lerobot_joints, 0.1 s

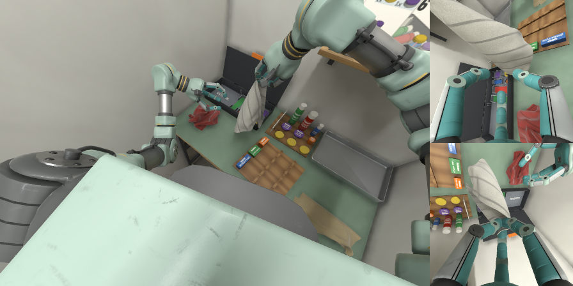R joints 87 16 -71 101 106 -108 71, 545 37 1200, 35 29 -89, 63 64 45, 0, tips 0 -5 148, 6 3 148, -9 7 148. L joints 30 11 19 93 121 -139 60, 541 186 1056, 27 -84 -47, -93 -10 -35, 47, tips 0 31 147, 27 -16 147, -28 -16 147. Torso joints 508. Base. Head 22 60. Camera 89 26 1525, 46 19 -87, 38 -93 0
{"right_j1.pos": 87.2, "right_j2.pos": 16.1, "right_j3.pos": -70.8, "right_j4.pos": 100.7, "right_j5.pos": 106.0, "right_j6.pos": -107.6, "right_j7.pos": 70.8, "right_grip.pos": 0, "right_thumb_x.pos": 0.0, "right_thumb_y.pos": -4.9, "right_thumb_z.pos": 148.2, "right_index_x.pos": 5.8, "right_index_y.pos": 3.5, "right_index_z.pos": 148.1, "right_middle_x.pos": -9.0, "right_middle_y.pos": 7.2, "right_middle_z.pos": 148.4, "left_j1.pos": 30.1, "left_j2.pos": 10.7, "left_j3.pos": 18.6, "left_j4.pos": 92.7, "left_j5.pos": 120.8, "left_j6.pos": -138.9, "left_j7.pos": 59.8, "left_grip.pos": 33, "left_thumb_x.pos": 0.0, "left_thumb_y.pos": 31.5, "left_thumb_z.pos": 146.8, "left_index_x.pos": 27.4, "left_index_y.pos": -15.8, "left_index_z.pos": 146.7, "left_middle_x.pos": -27.6, "left_middle_y.pos": -15.9, "left_middle_z.pos": 146.9, "t1.pos": 507.8, "forward.pos": 0.0, "left.pos": 0.0, "turn_left.pos": 0.0, "pan.pos": 22.0, "tilt.pos": 60.0}

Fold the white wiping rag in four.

{"right_j1.pos": 87.2, "right_j2.pos": 16.2, "right_j3.pos": -70.8, "right_j4.pos": 100.7, "right_j5.pos": 106.1, "right_j6.pos": -107.6, "right_j7.pos": 70.8, "right_grip.pos": 32, "right_thumb_x.pos": 0.0, "right_thumb_y.pos": 26.3, "right_thumb_z.pos": 125.7, "right_index_x.pos": -28.9, "right_index_y.pos": -16.6, "right_index_z.pos": 115.3, "right_middle_x.pos": 27.5, "right_middle_y.pos": -16.0, "right_middle_z.pos": 115.6, "left_j1.pos": 30.1, "left_j2.pos": 10.6, "left_j3.pos": 18.6, "left_j4.pos": 92.7, "left_j5.pos": 120.8, "left_j6.pos": -138.9, "left_j7.pos": 59.8, "left_grip.pos": 33, "left_thumb_x.pos": 0.0, "left_thumb_y.pos": 31.7, "left_thumb_z.pos": 146.9, "left_index_x.pos": 27.3, "left_index_y.pos": -16.2, "left_index_z.pos": 146.7, "left_middle_x.pos": -28.1, "left_middle_y.pos": -16.0, "left_middle_z.pos": 147.0, "t1.pos": 507.8, "forward.pos": 0.0, "left.pos": 0.0, "turn_left.pos": 0.0, "pan.pos": 22.0, "tilt.pos": 60.0}
